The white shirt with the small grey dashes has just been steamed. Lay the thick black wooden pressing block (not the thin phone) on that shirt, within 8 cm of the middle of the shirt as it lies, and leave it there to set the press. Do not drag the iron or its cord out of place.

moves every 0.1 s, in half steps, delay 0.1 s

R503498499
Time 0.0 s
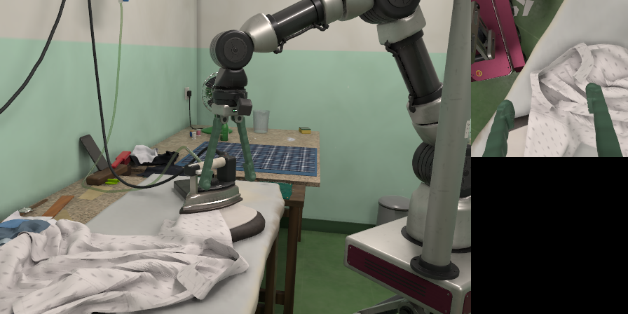C514 R499568454499600500418499443096e581471467

R500498504500496500500
R497498517498488499500
R491498541497476496500
R485498567494462494500
R482498586493450492500
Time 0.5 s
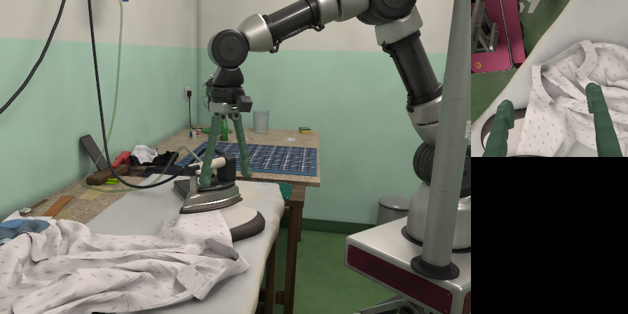C514 R498567461501600498426500433096e580472470

R481496597493442492500
R479496603494438490500
R480496606497438489500
R479498605497440489500
R480496606499440490500
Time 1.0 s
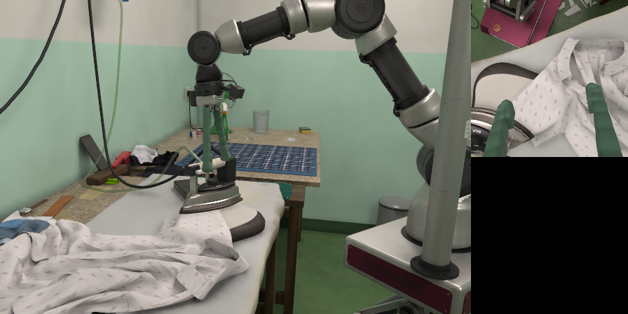C514 R492566489512599497472500404096e570478483

R480496606501438489500
R479496603502438488500
R479498605504438489500
R480498606505438491500
R483496605506438490500
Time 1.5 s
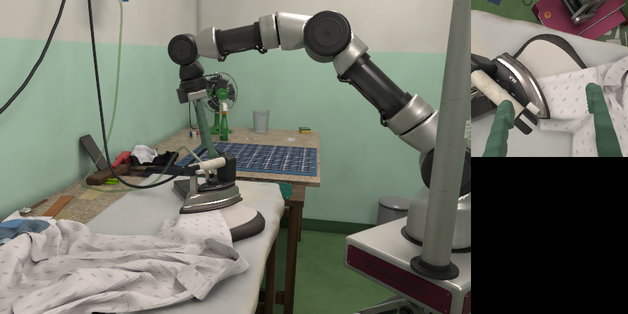C514 R486566515522598506524500403096e558491496

R481496604508438490500
R479500605509438491500
R480498606510438494500
R480496606510438494500
R479496605512438495500
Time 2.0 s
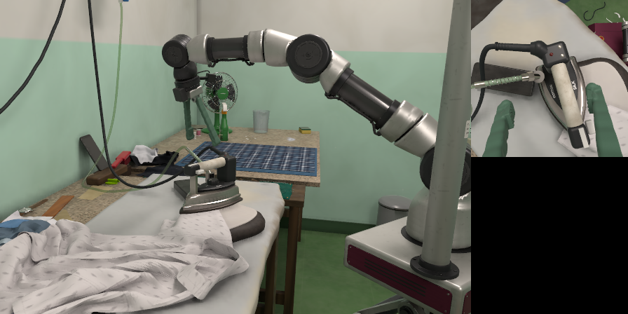C514 R479564548521595525577500436096e550504504

R479498605514436496500
R479496603513436498500
R478500602513436501500
R476508601512436502500
R474524593510438503500
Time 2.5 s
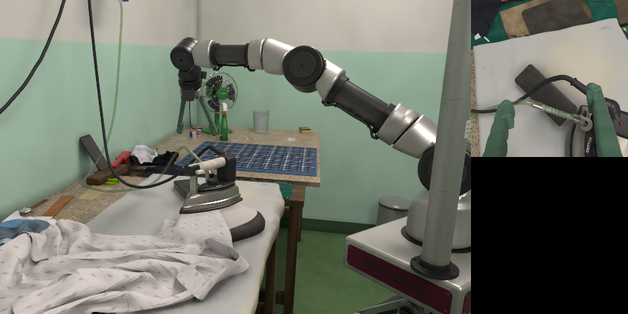C514 R472564575506591541599501483096e549510513

R471544585509440505500
R469568568504446505500
R473584545502454505500
R477594526500464504500
R481592510496474503500
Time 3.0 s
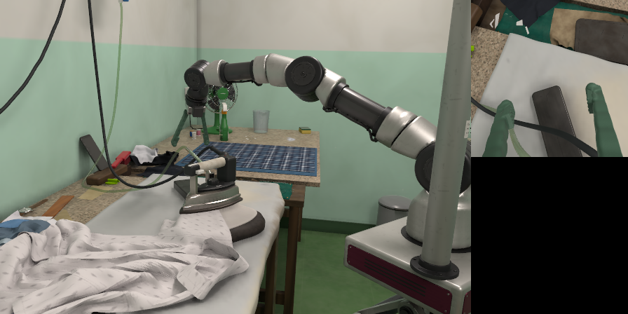C514 R463581598482589542593501536096e553517526

R488572500496484503500
R496548495499490502500
R502522492501494503500
R506508490
hold
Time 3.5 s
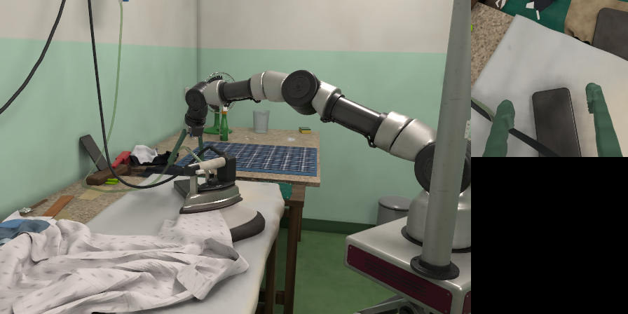C514 R459595600477590538588503547096e552526531

hold
hold
hold
hold
hold
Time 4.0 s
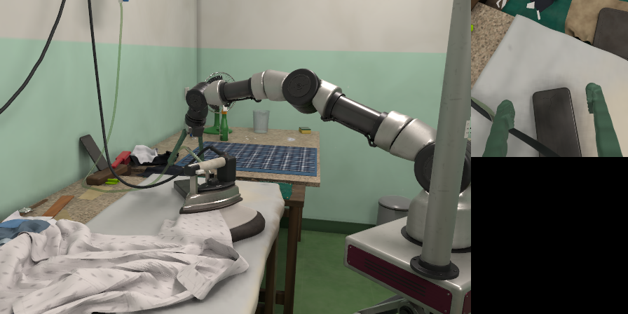C514 R459595600477590538588503547096e553525531

R508496490
hold
hold
hold
R507512495500500500500
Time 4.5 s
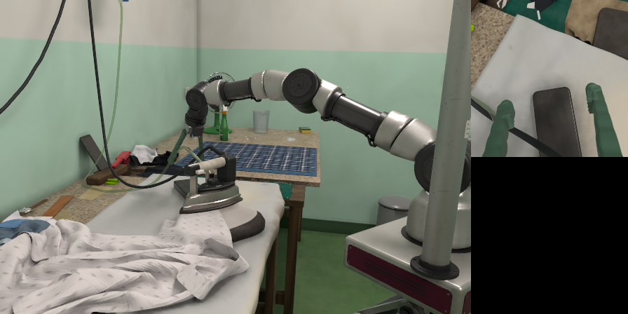C514 R459595600477590538588503547096e553525531

R505528498
R503548499497502501500
R502558501
R504560497497502501500
R508550493
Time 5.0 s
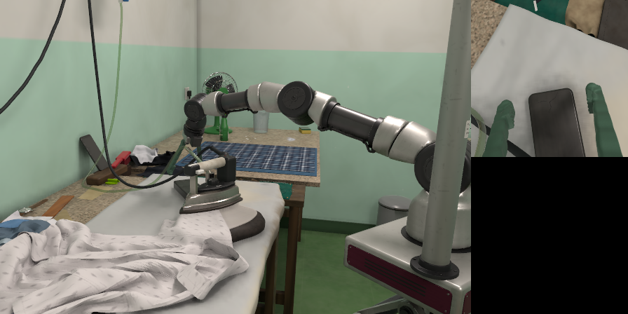C514 R458606602478591536589504546096e550534532

R511540488500500500500
R513526489500500500500
R514514487
hold
hold
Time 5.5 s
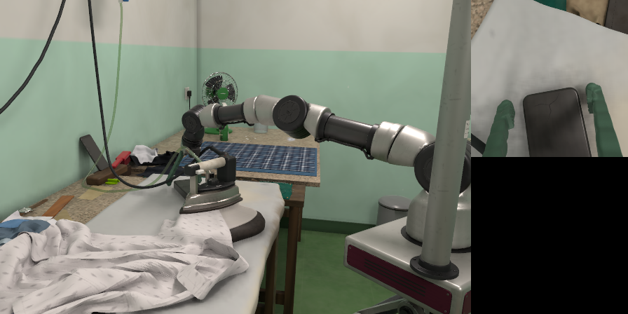C514 R457614602479591535589504545096e547543532

R517498486502500501460
R514500487501498503460
R516498488501498503460
R516496488499500502460
R513496489500500500490
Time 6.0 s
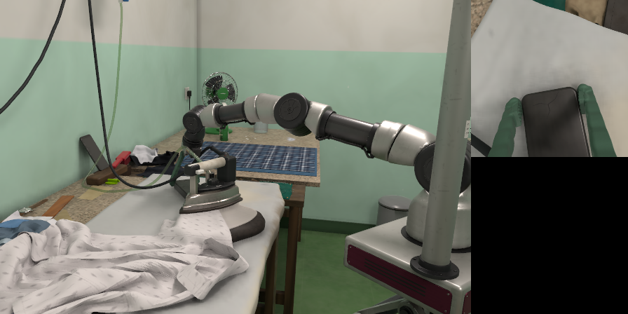C514 R457614602479591535589503545075e548541533

R513496489502498501490
R517498486501498503490
hold
hold
hold
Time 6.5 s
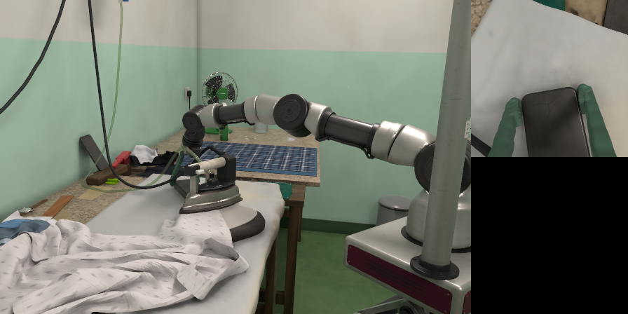C514 R457614602479591535589504545075e547542532

hold
R510488494505498503500
R505478503509498505500
R502466513513500510500
R506460522513500510500
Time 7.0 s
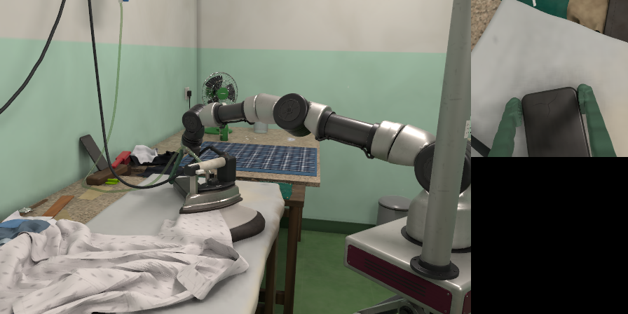C514 R456612604477589539589503545075e547542532

R526466535510498506500
R549484543505496503500
R569500541499492502500
R577508527492486498500
R576516512489484496500
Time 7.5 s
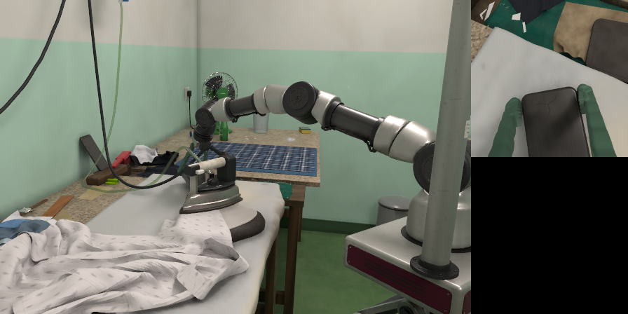C514 R465609617473586542588504548075e554534538

R571520508489484496500
R552516501491486495500
R531510497495490497500
R516508493
R507504495500498500521
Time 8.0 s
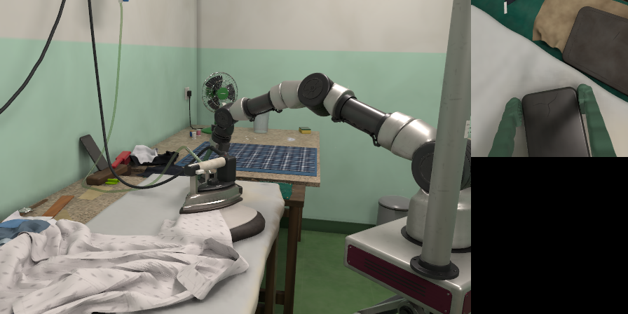C514 R478614619472591532582505557075e566528547

hold
hold
hold
R505496491500500500500
R508496486498500499500
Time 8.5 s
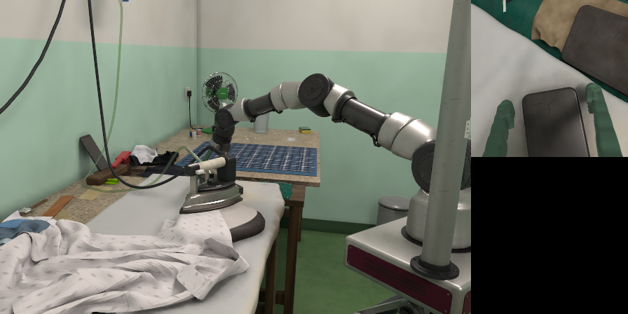C514 R478614620472591532581504558096e567529547

R512496482496500495500
R521498470490500492500
R529500456484500487500
R538498448482500483500
R541498443479500479500
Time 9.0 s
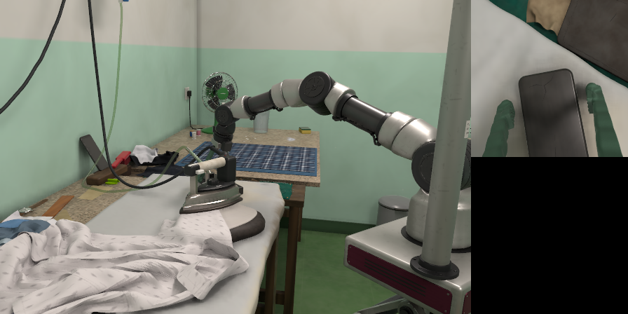C514 R482614613479595524582503557096e567528547

R539496446479498479500
R533498452482498483500
R527500464488500489500
R518498476492500493500
R510498485
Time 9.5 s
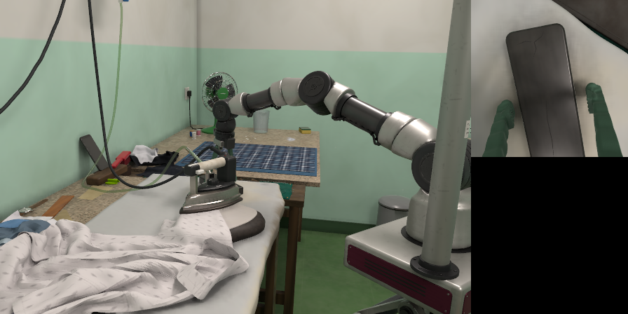C514 R490614603493599509582500558096e566527546

hold
R506498494
hold
R506498494500500500460
R506498494500500500460
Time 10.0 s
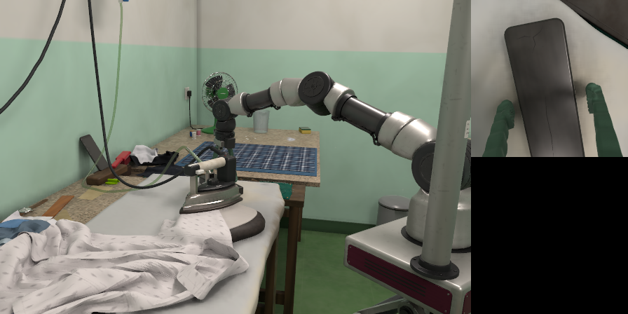C514 R490615602494600508582500558096e566528546

R503498495500500500460
R505498496500500500460
R505498496502500501490
R505498496502500501490
R505496496500500500490
